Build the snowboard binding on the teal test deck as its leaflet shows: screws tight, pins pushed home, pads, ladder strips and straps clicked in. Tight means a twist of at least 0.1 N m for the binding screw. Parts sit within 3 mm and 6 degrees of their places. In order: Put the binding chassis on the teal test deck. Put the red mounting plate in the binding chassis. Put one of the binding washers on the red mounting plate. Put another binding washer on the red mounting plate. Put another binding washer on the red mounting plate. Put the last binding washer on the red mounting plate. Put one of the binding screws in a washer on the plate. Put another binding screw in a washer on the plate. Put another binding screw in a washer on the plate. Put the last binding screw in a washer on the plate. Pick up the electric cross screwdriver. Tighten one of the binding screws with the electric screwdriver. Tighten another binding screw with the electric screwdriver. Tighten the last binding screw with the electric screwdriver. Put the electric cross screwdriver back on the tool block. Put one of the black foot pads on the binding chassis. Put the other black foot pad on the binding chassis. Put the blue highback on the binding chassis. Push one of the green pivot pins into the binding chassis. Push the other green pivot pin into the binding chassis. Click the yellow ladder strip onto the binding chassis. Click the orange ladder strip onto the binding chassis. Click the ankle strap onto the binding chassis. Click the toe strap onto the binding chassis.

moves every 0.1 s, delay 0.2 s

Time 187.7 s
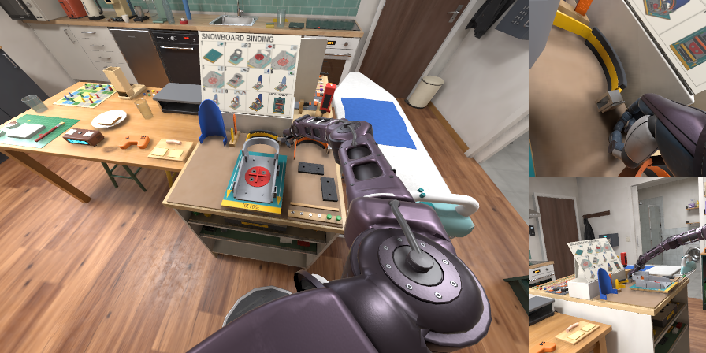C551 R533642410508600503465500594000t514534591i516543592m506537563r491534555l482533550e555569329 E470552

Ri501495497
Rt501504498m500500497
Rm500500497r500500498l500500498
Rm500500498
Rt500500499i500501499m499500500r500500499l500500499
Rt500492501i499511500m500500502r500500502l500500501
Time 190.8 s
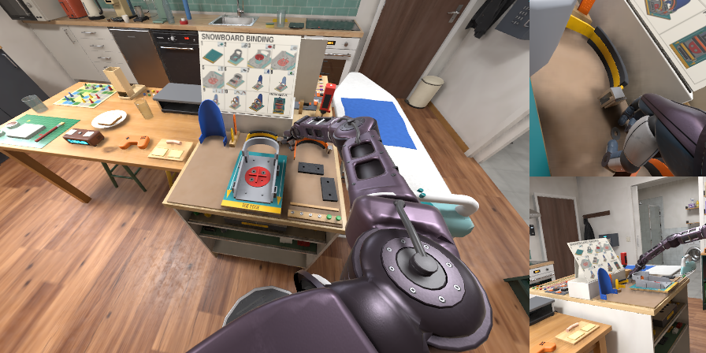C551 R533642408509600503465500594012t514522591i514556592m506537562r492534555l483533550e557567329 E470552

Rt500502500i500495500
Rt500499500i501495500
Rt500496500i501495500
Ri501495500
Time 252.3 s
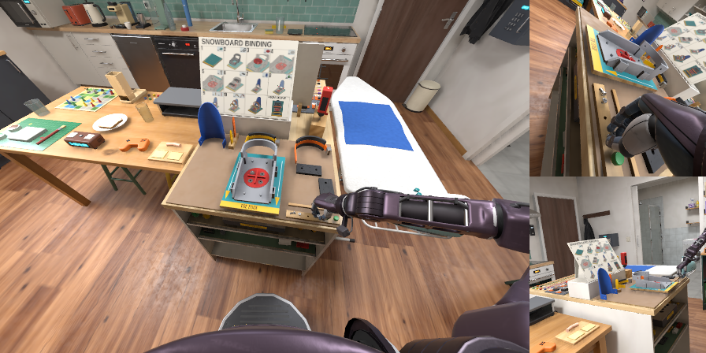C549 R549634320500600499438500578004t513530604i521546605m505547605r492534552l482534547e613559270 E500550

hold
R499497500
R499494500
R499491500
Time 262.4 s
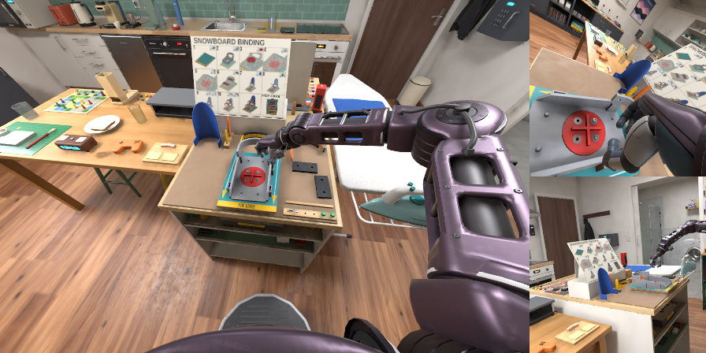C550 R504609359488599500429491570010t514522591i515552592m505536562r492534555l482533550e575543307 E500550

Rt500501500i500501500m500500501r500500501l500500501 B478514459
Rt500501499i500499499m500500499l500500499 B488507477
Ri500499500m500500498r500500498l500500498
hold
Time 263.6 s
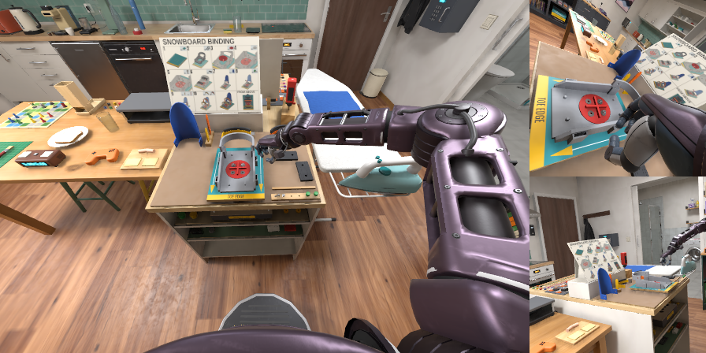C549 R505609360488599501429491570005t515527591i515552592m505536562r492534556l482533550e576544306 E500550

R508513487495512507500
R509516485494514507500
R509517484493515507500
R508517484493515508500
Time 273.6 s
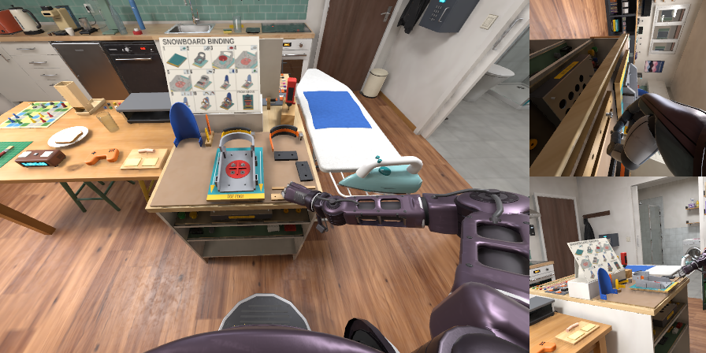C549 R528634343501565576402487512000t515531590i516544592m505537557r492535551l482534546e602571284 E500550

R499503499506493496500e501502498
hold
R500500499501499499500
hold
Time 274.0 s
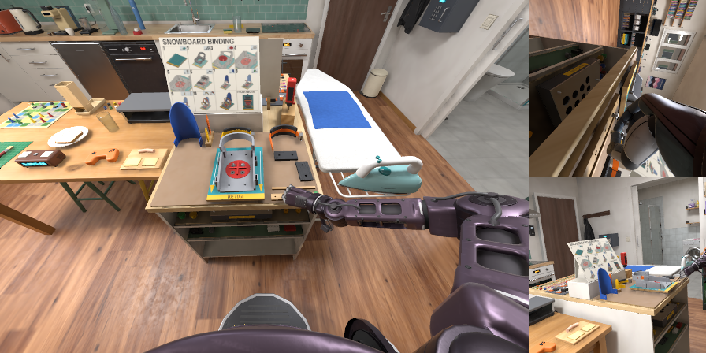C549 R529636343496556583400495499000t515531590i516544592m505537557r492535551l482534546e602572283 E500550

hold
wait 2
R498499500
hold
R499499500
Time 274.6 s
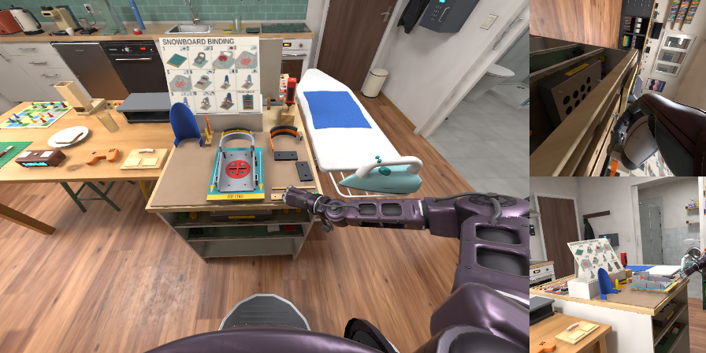C549 R529636343496556583400495498000t515531590i516544592m505537557r492535551l482534546e602572283 E500550

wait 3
R499501499
R499502498
R499503498
R499503498
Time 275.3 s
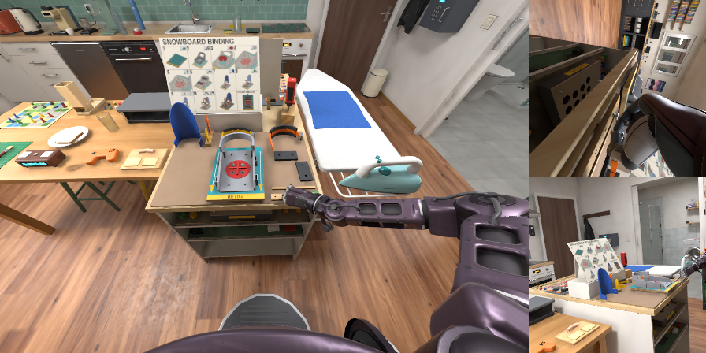C549 R529636343496555583400495498000t515531590i516544592m505537557r492535551l482534546e602572283 E500550

hold
hold
hold
R499500500
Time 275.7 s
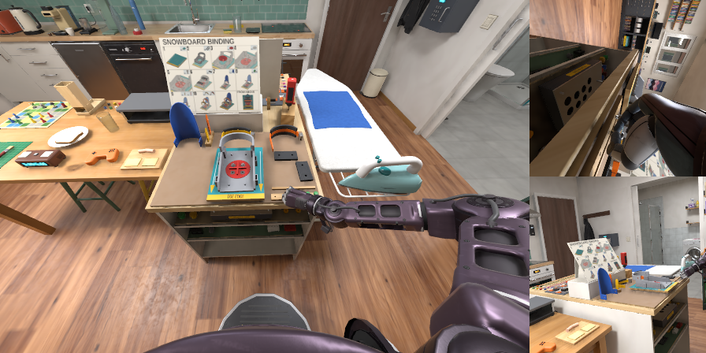C549 R529637343496556583400495498000t515531590i516544592m505537557r492535551l482534546e602573283 E500550

R500501500
R500502499
hold
hold
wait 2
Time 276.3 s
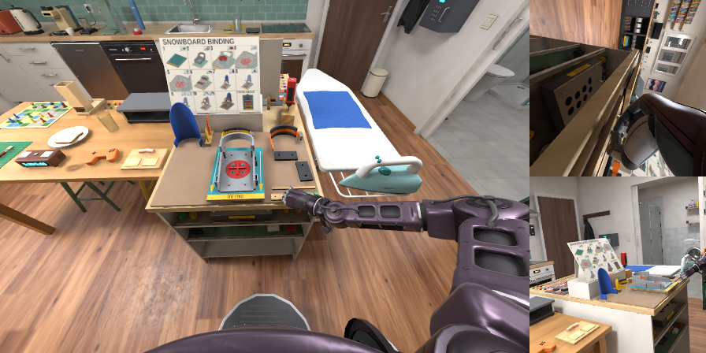C549 R529638343496555583400495498000t515531590i516544592m505537557r492535551l482534546e602573283 E500550

R499499500
R499497500
hold
R498499500
hold
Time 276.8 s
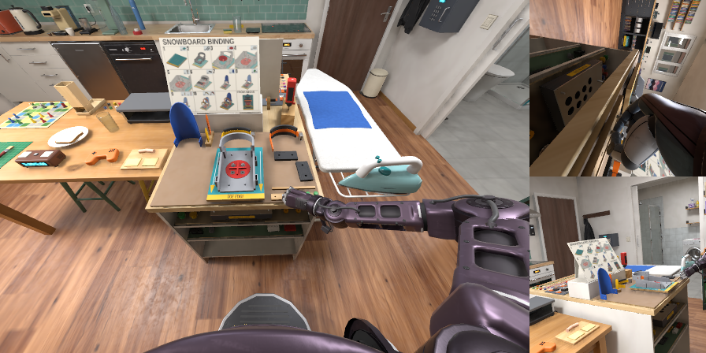C549 R529637343496556583400495498000t515531590i516544592m505537557r492535551l482534546e602573283 E500550

R498501500
hold
R499501500
hold
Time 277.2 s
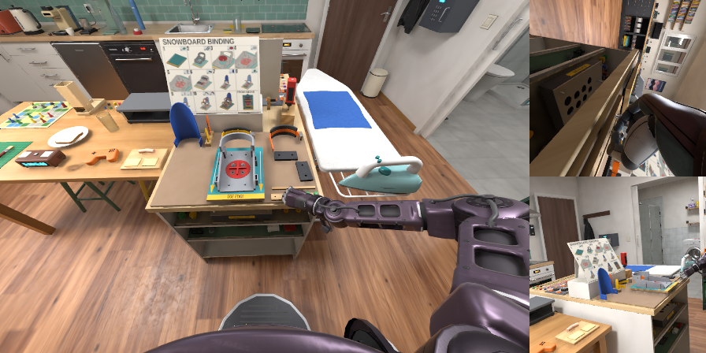C549 R529637343496556583400495498000t515531590i516544592m505537557r492535551l482534546e602573283 E500550

hold
hold
hold
R499500500
hold
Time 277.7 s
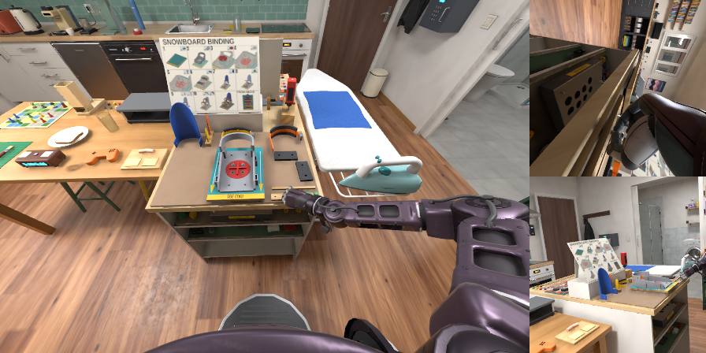C549 R529638343496556583400495498000t515531590i516544592m505537557r492535551l482534546e601574283 E500550

hold
hold
hold
R500501499
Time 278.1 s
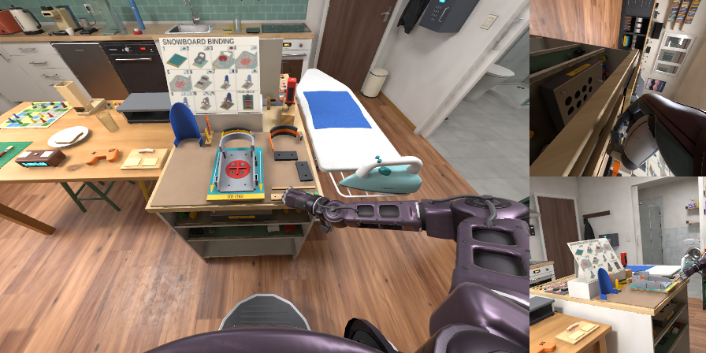C549 R529638343496556583400495498000t515531590i516544592m505537557r492535551l482534546e601574283 E500550

hold
hold
hold
R499500499
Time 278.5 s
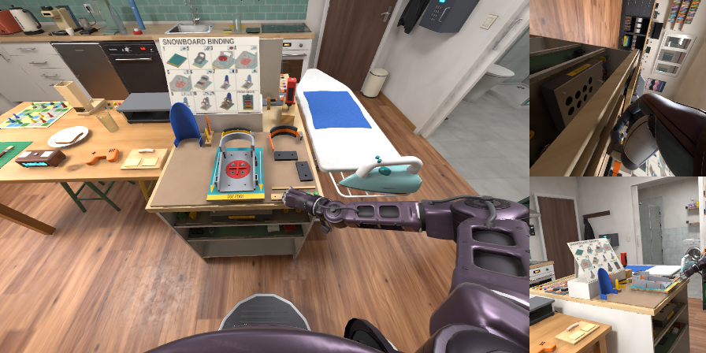C549 R529638343495555583400495498000t515531590i516544592m505537557r492535551l482534546e602574283 E500550

hold
hold
hold
R499501499
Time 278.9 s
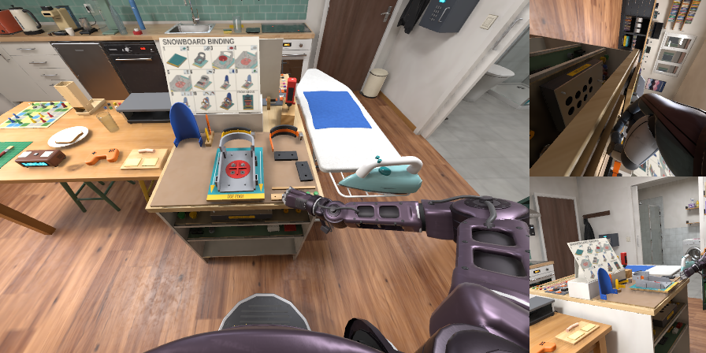C549 R529638343496555583400495498000t515531590i516544592m505537557r492535551l482534546e602574283 E500550

hold
hold
Rt501502499i500498499
Rt500501500i500499500
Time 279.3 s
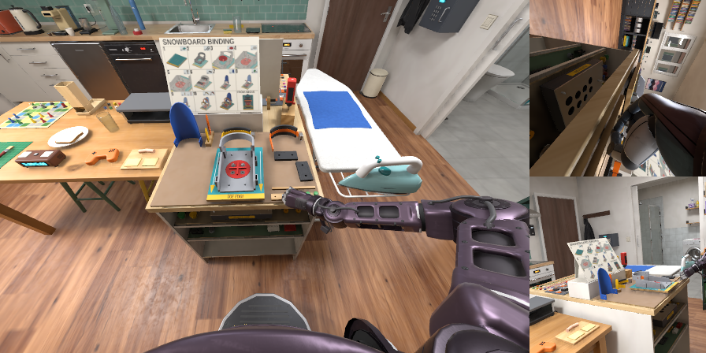C549 R529638343496555583400495498000t515531590i516544592m505537557r492535551l482534546e601574283 E500550

Rt500499500i500501500
Rt500496500i500503500
R499501500t500494500i499506500
Rt500492501i499510500m500500502r500500502l500500501
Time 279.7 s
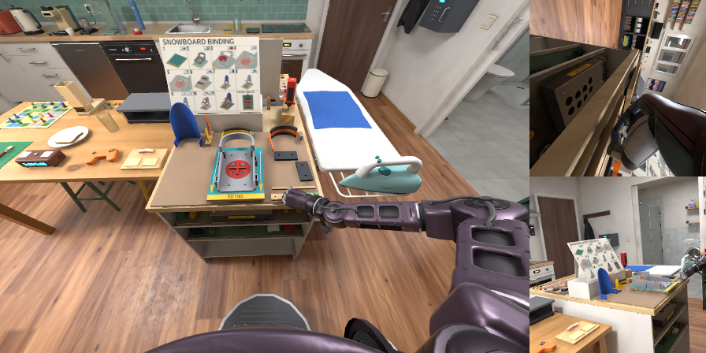C549 R529638343496555583400495498000t514531590i516544592m506537557r492535551l482534546e601574283 E500550

Ri498510500m500499503r500499503
Rt501495501i499508500m500499503r500498503l500500502
Rt501496501m500499503r500499503
Ri499505501m500500502
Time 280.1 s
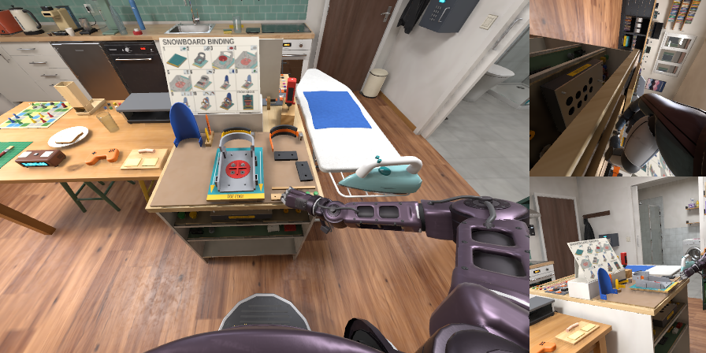C549 R529639343496556583400495498006t514525590i515550591m506537558r492535552l482534547e601574283 E500550

Rt502498500m500500502l500500501
Rl500500501
Ri499502502
Rt502500500
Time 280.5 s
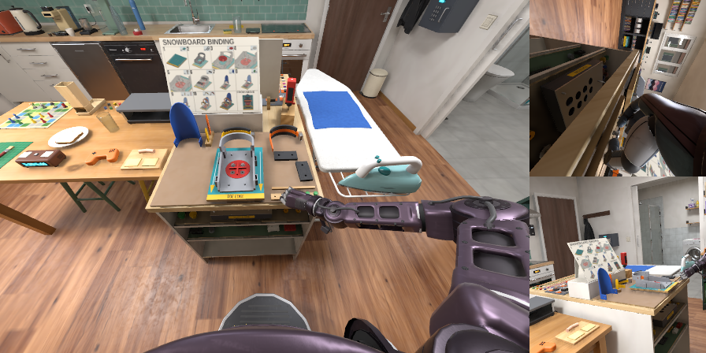C549 R529638343495556583400495497010t514522590i515554591m506536561r492534555l482534548e601574283 E500550

Rt502501500l500499501
Ri500501501
Rt502502500i500500501
hold
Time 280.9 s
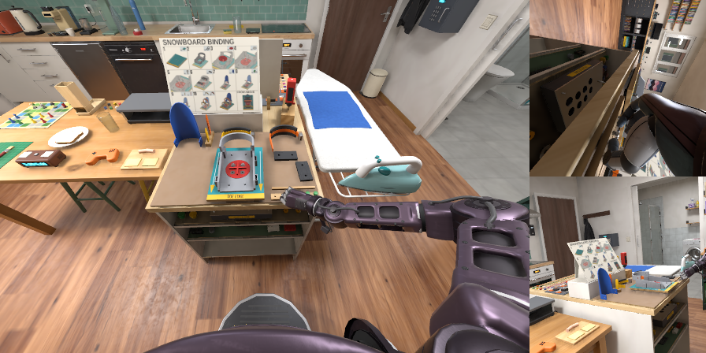C549 R529638343495555583400495497011t514522590i515554592m506536562r492534555l482534549e601574283 E500550

Rt502501501i500500501
Ri500500501
Rt501501501i500499501e502509493
Rt501501501e503517487
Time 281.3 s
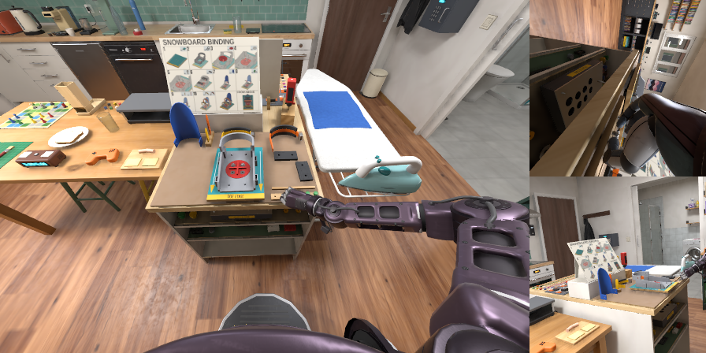C549 R529638343495555583400495497009t515523590i515554592m506536562r492534555l482533550e602574283 E500550

Rt501502500e503519485
R499502502e502519485
Ri500500499e501518486
Re500517487
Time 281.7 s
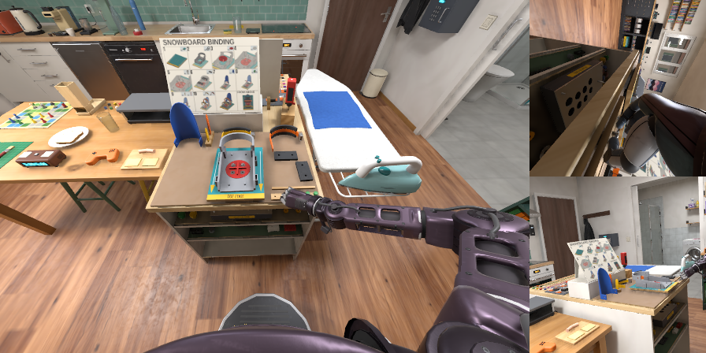C549 R529638343495556583400495497008t514524591i515553593m506536562r492534555l482533550e603579279 E500550

Re500516487
Re499515488
Re498514489
Re498514489
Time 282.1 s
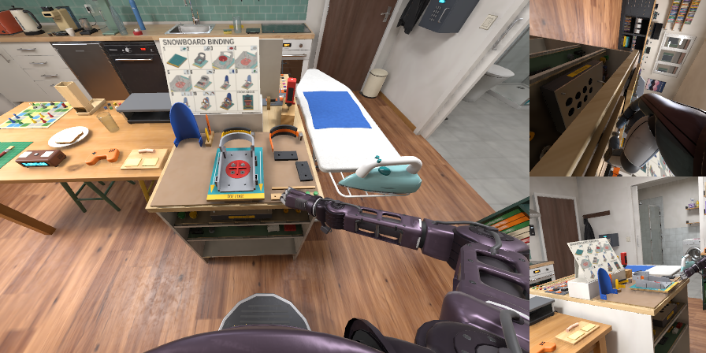C549 R529638343495556583400495497007t514525590i515552592m506536562r492534555l482533550e603586274 E500550

R499502501e497514489
Rt503500500e496515489
R499501501t503498501i500501500e496514489
R499499500i500502500e498509492
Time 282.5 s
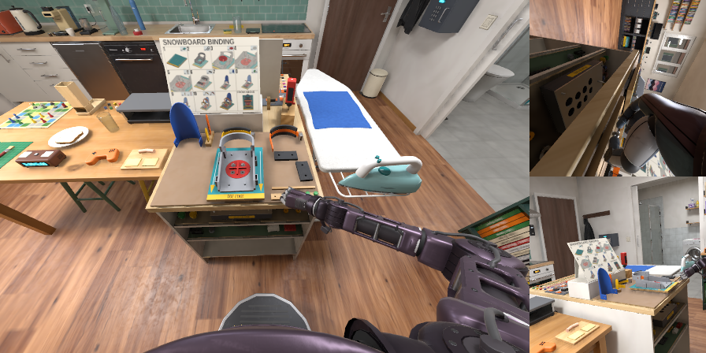C549 R529638343495555583400495497007t514525590i515553592m506536562r492534555l482533550e602591269 E500550

R500496498t502498501e501502495
R500491496t502498501e504497496
R500486495499500500500t500499500e506493498
R500484495496501500500t499502499e507489502
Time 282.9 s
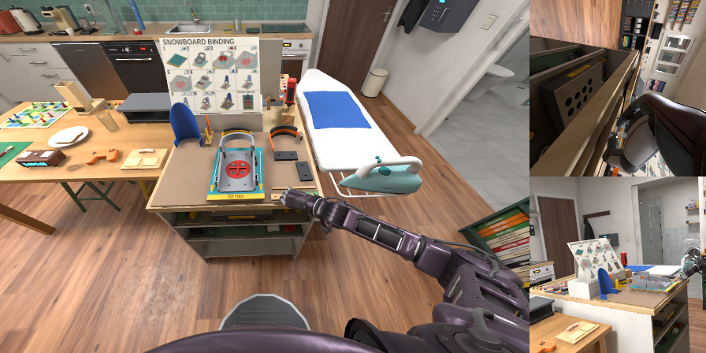C549 R529638342495555583400495498009t516523591i515554592m506536562r492534555l482533550e602594266 E500550

R499484496493502500500t498502499
R499487499488503500500i500499500
R499491502484503500500t499501500
R499493503482503500500
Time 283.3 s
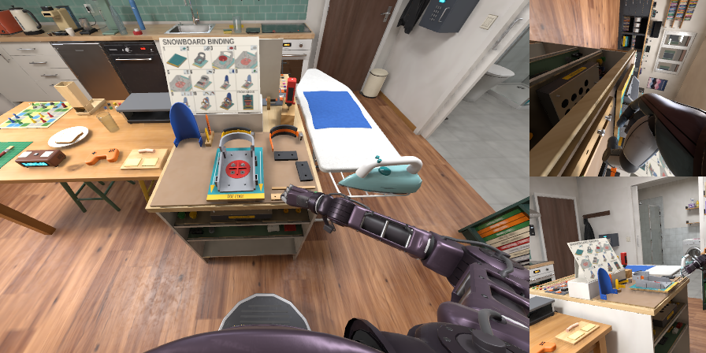C549 R529631340497560580400495500009t515524591i515554592m506536562r492534555l482533550e604590267 E500550

R499493503481504500500
R499493503481504500500
R499493503482504501500
R499493503482504501500
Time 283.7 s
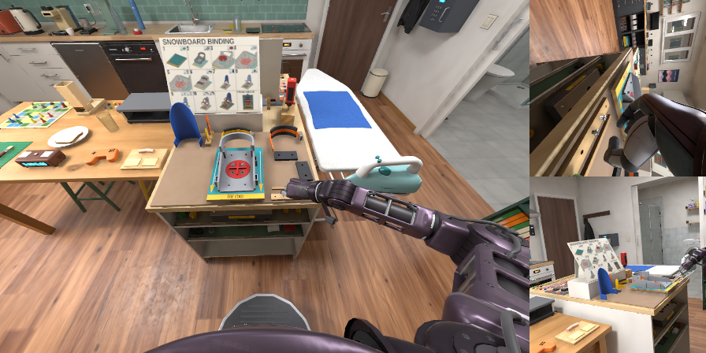C549 R529629341500578562400495506008t514525591i515554592m506536562r492534555l482533550e604582275 E500550

R499493503482503500500
R499493503481503500500
R499494503482504500500
R499494503484504500500
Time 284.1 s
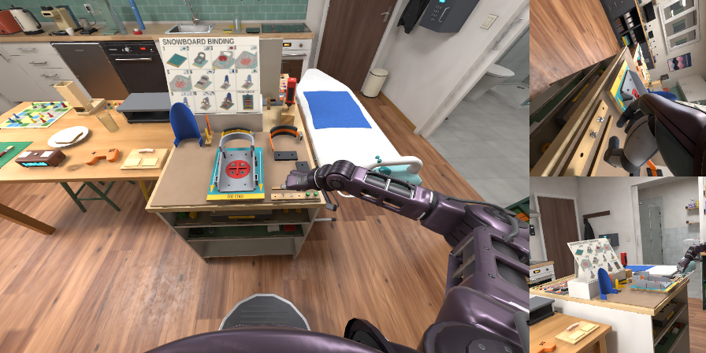C549 R529626342502592539401497513008t514525591i515554592m506536562r492534555l482533550e601577281 E500550

R499495502486503500500
R499497501
R499498500498501500500
hold
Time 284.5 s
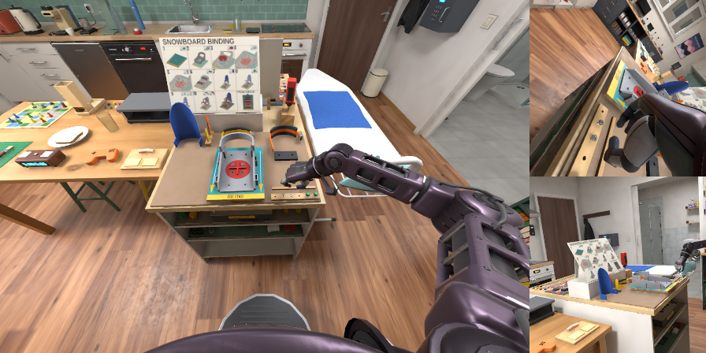C549 R529625342503599516402500518008t514525591i515554592m506536562r492534555l482533550e598575287 E500550

R499500499500500500500
hold
hold
hold
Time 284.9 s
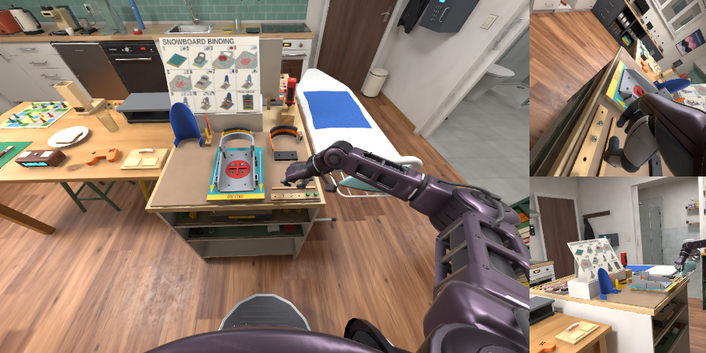C549 R529624342503599514402500519008t514525591i515554592m506536562r492534555l482533550e597575287 E500550

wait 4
Rt500500501i500501502m500500501
Rt500495506i499509509m499501510
Rt500481513i500522513m498513529
Rt501470512i504530510m499532539
Rt499472507i504525504m500549532
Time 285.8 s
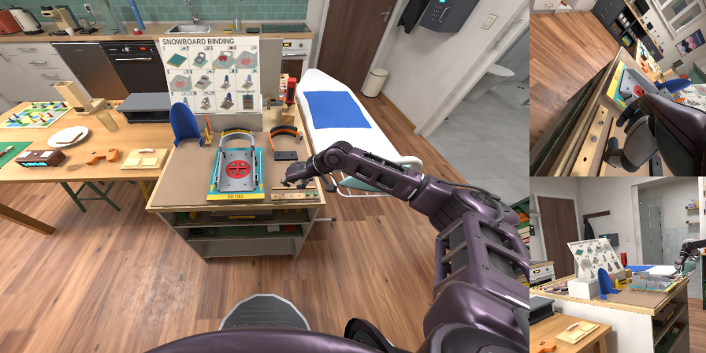C549 R529624342503599514402500519013t514522594i514559598m505536568r492534555l482533550e597575287 E500550

Rt498481500i505514499m501538516
Ri503505499m501524502
Rm501511499
hold
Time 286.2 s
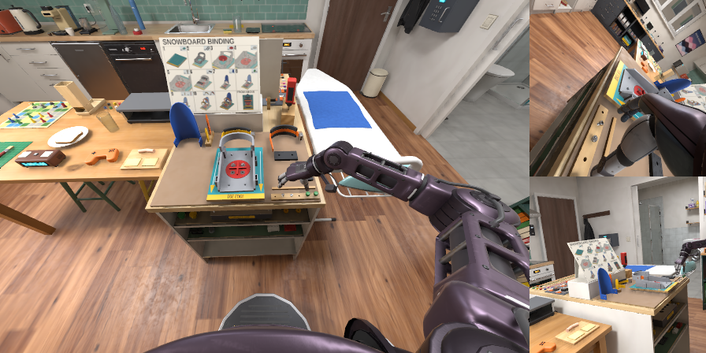C549 R529624342503599514402500519081t513491604i519588604m505582606r492534555l482533550e597575287 E500550

hold
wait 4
R499500499t500502501i500499501m500498500
R500501499496502501500t500517501i500485501m500488500
R500503499492504502500m500488500
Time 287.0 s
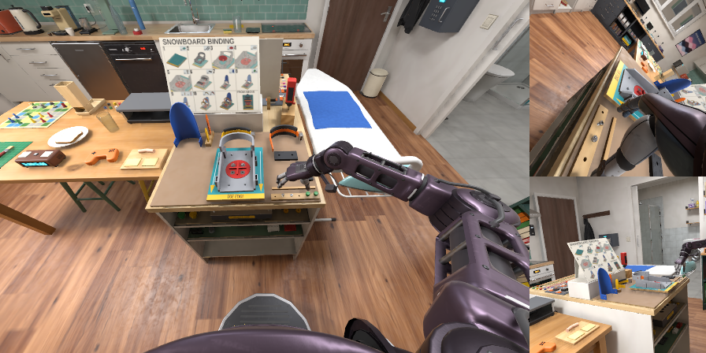C549 R529624342503599514402500519081t513490603i520589604m505590605r492534555l482533550e597575287 E500550

R500505499491504502500m500488500
R500506498492504501500t500510499i500491499m500488500
R499503499495503501500t500514500i500488500m500488500
Rt500516500i500488500m500488500
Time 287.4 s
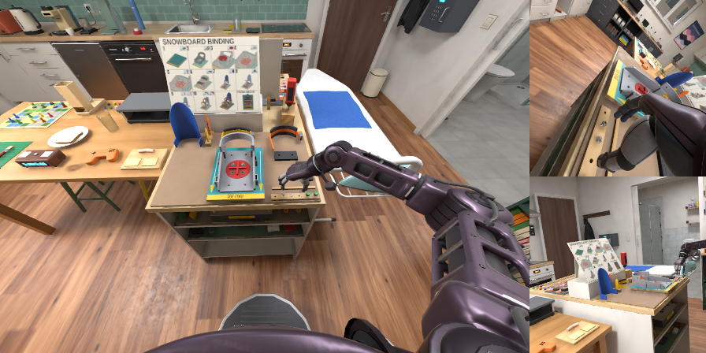C549 R530626342501600503403500523056t513506604i520574605m505577605r492534555l482533550e596576288 E500550

Ri500488500m500488500
Rt500503500i500495500m500488500
Rt500502500i500495500m500495500
Rt500502500i500496500m500495500
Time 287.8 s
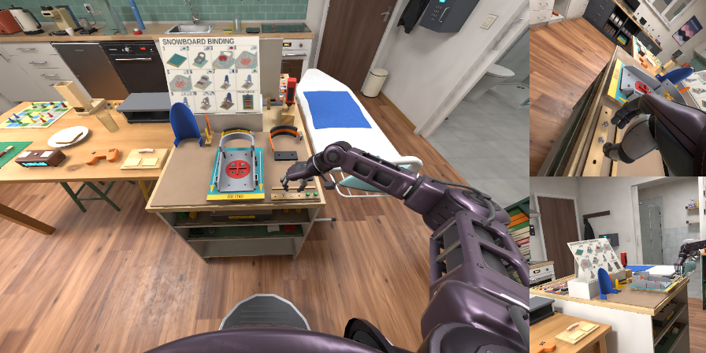C549 R530627342500600500403500525026t513522604i520560605m505561605r492534555l482533550e596576288 E500550

Rt500501500i500498500m500499500
R499500499t500503499i500498499m500496499
R499505499t500499500i500499500m500499500
R499512499t500504499i500497499m500498499r500500499l500500499
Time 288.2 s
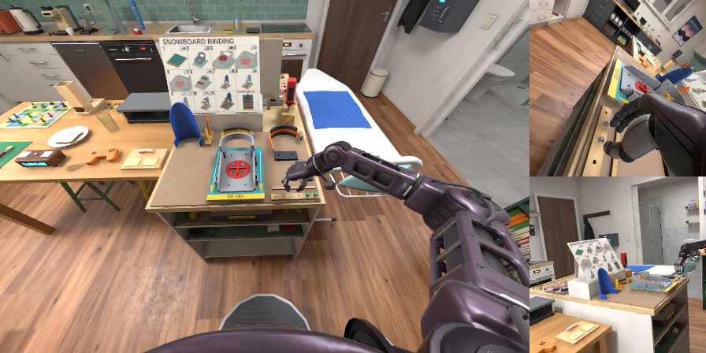C549 R530627342500600500403500525020t513523604i520556605m505556605r492534555l482533550e596576288 E500550

R499516499t500503500i500498500r500500498l501500498
R499516500t500499500i500500501m500501500r500500499l501500500
R499512500500500499500t500501500i500500501m500499500r500500501l500500501
R499509499t500498501i500501500m500501501e499501500
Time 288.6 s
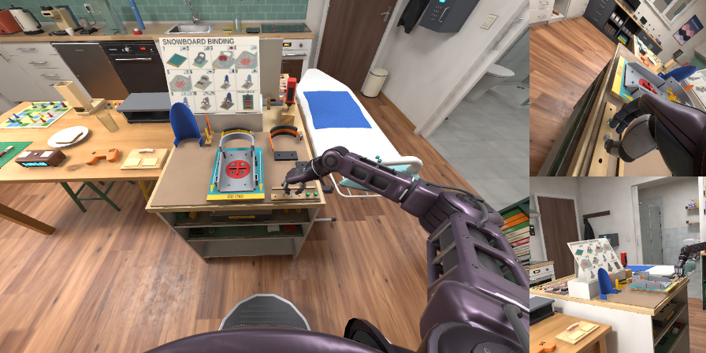C549 R530632342500600500403500525015t513526604i520553605m505554604r492534554l482533549e595578288 E500550

R499505499l500500501e500499500
R499502499
hold
Rt500503500i500499500m500498500
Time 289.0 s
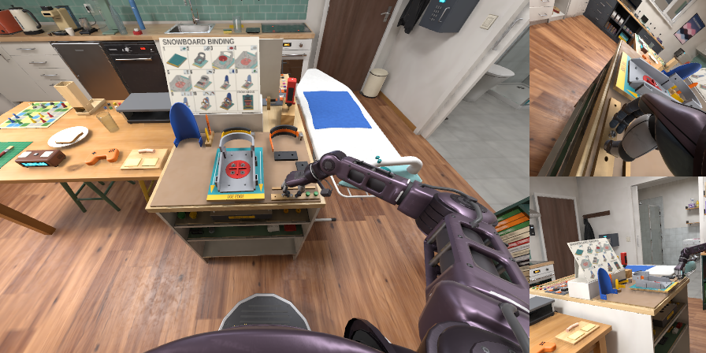C549 R530636342500600500403501525018t513524605i520554605m505554605r492534555l482533550e594579288 E500550

Rt500506500i500496500m500495500
Rm500495500
Rt500505500i500496500m500495500
Rt500505500i500496500m500495500
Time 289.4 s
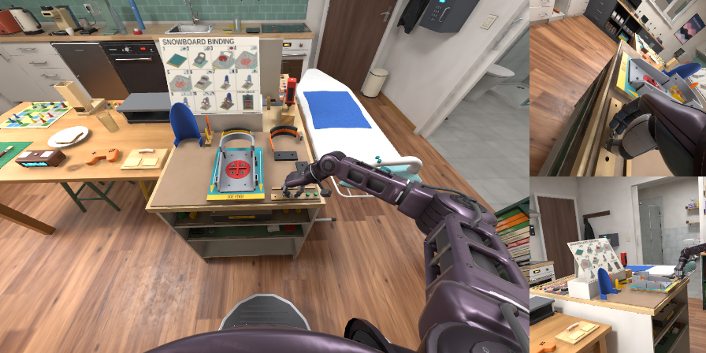C549 R530636342501600500403501525011t513528605i520552605m505551605r492534555l482533550e594580288 E500550

Rt500505500i500496500m500495500
Rt500500499i500496500m500500499
Rt500500499i500495500m500500499
Rt500505499i500499500m500497499
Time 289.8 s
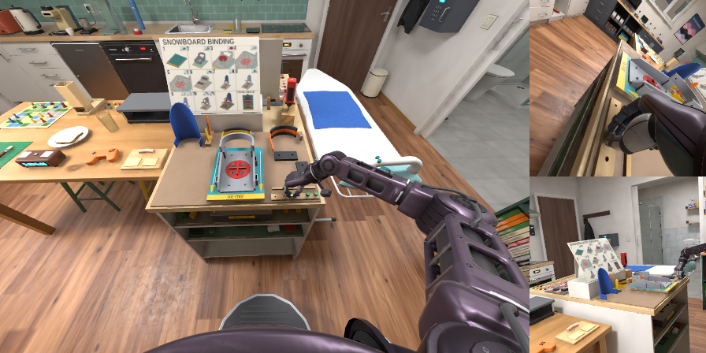C549 R530636342500600500403501525005t513531605i520548605m505548606r492534555l482533550e594580288 E500550

Rt500508498m500495499r500500499l500500499
Ri499501499r500500498l500500498
Ri499499499
Rt500505499i499498499r500500498l500500498
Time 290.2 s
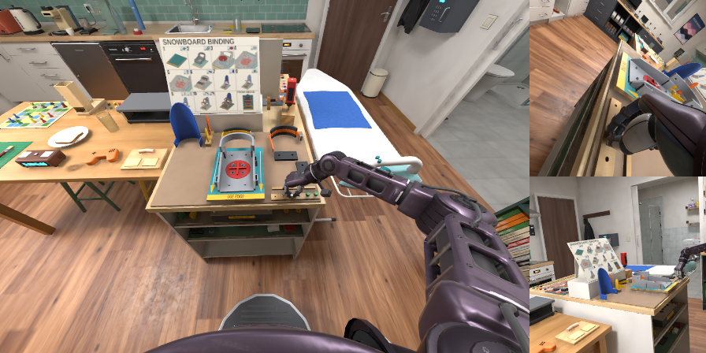C549 R530636342500600500403501525004t513531605i520548606m505548606r492534555l482533550e594580288 E500550

Rl500501498
hold
hold
R499498499
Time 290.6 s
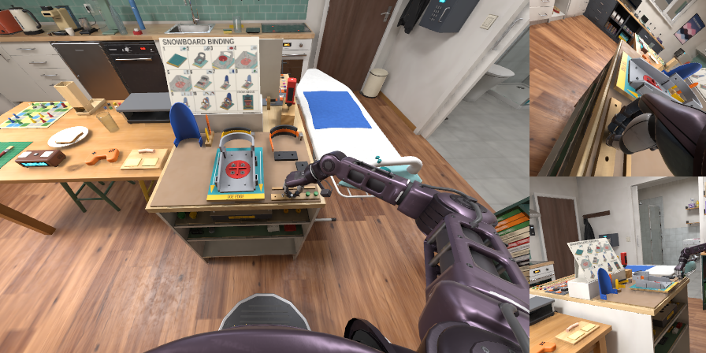C549 R530636342501600500403501525004t513531605i520548605m505548606r492534553l482533547e594580288 E500550

R499497499
R499496500
R499496499
hold
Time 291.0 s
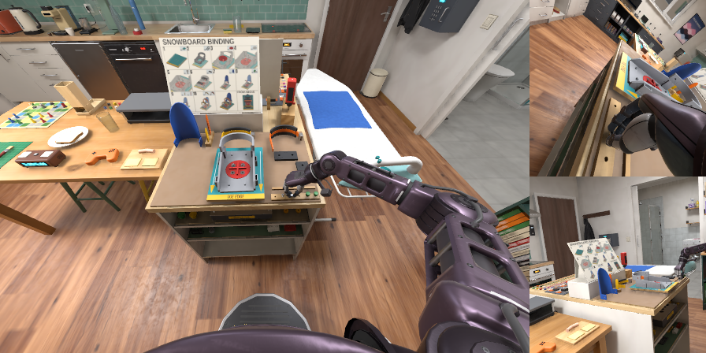C549 R530635342501600500403501525004t513531605i520548605m505547606r492534553l482534547e594579288 E500550

hold
hold
R499497500
R499493499
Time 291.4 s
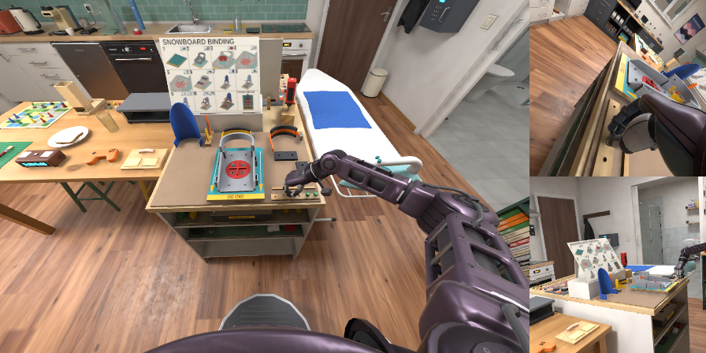C549 R530634342501600500403501525004t513531605i520548605m505547606r492534553l482534547e594579288 E500550

R499491499
R499489500
R498485502499500501500
R496482504498499501500
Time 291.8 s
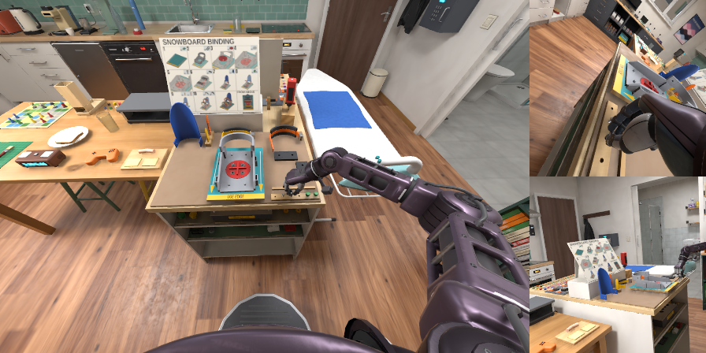C549 R530632342500600500403501525004t513531605i520548605m505547606r492534553l482534547e595578289 E500550

R492483511496498503500
R488484518494497504500
R483484522493496505500
R479484524492496505500
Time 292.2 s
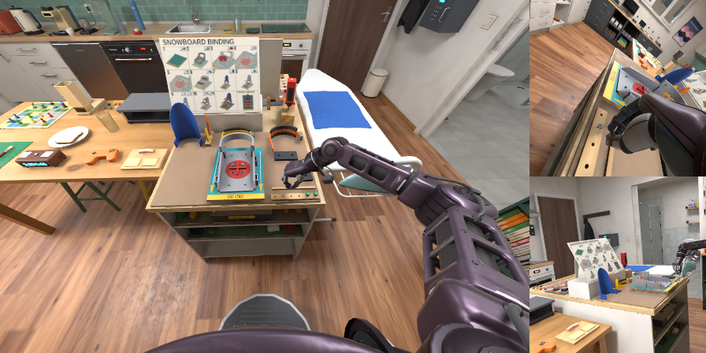C549 R527625345497600495403498524004t513531605i520548605m505547606r492534553l482534547e593576291 E500550

R475485523493497505500
R473486522495498504500
R472488519496499502500
R470489517497501501500
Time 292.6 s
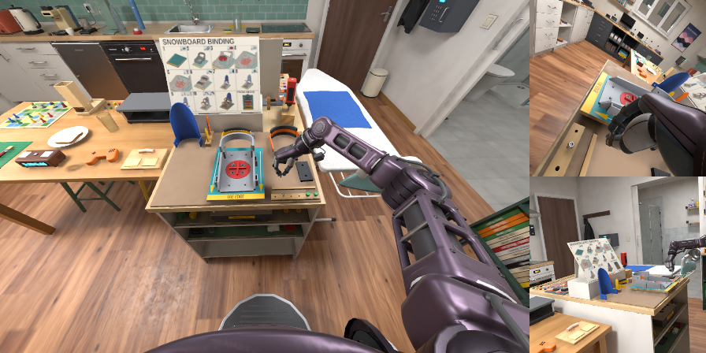C549 R518619355490598484402493519004t513531605i520548605m505547606r492534553l482534547e579575301 E500550

R468492515499502500500
R466494512501503499500
R465496510503504498500e473491508
R464498508504505497500
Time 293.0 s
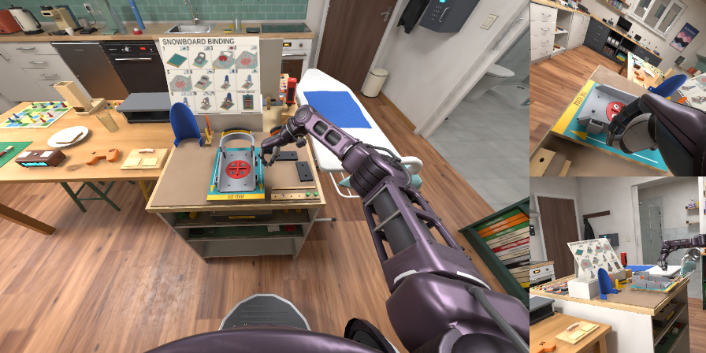C549 R506615362488597480402492520004t513531605i520548605m505547606r492534553l482534547e563572308 E500550

R463500505505506496500
R463501502506507496500
R463502500507508496500
R464503499508508495500
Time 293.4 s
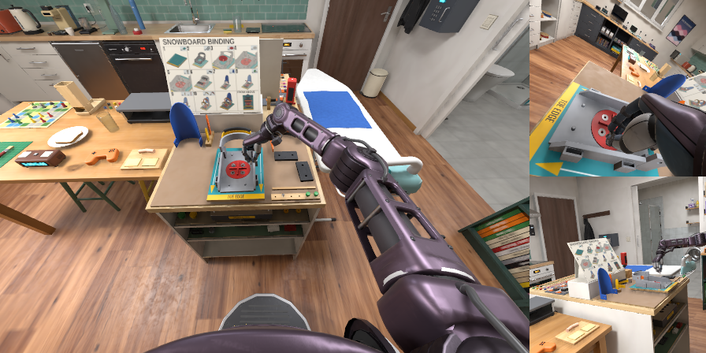C549 R491615366492599486404496527004t513531605i520548605m505547606r492534553l482534547e552569311 E500550

R468504499507507495500
R473506498506506496500
R482511498505504497500
R491516498503502498500e492503500
